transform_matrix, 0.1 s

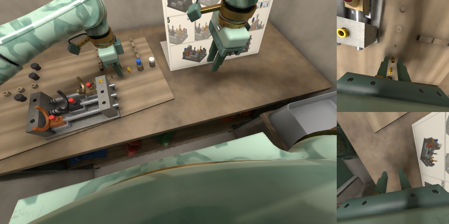R 415 -223 967, 0 1 -100, 99 -11 0, 30. L 551 85 878, 0 -1 -100, 100 7 0, 24. Base. Camera 166 -15 1252, 39 -10 -91, -25 -97 0
right matrix: 0.109 0.994 0.003 0.415 0.994 -0.109 0.007 -0.223 0.007 0.002 -1.000 0.967; gripper: 0.030
left matrix: -0.074 0.997 0.003 0.551 0.997 0.074 -0.007 0.085 -0.007 0.002 -1.000 0.878; gripper: 0.024
base: 0.000 0.000 0.000

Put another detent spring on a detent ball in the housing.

right matrix: 0.110 0.994 0.004 0.415 0.994 -0.110 0.006 -0.223 0.007 0.004 -1.000 0.967
left matrix: -0.074 0.997 0.003 0.552 0.997 0.074 -0.007 0.085 -0.007 0.003 -1.000 0.878; gripper: 0.000
